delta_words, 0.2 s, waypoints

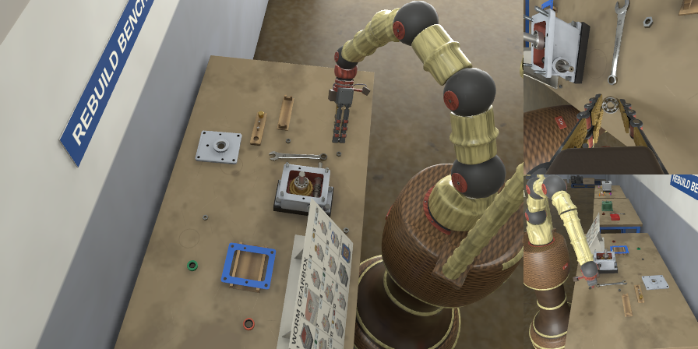R 223 1390 1032, -9 81 -58, -11 57 81, 33. Base. Camera 1465, -3 85 53, 100 4 0

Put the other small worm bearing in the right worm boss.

R left 23 up 2 near 15 tipnear 17 cw 17 tipright 13 close 33 B500500500
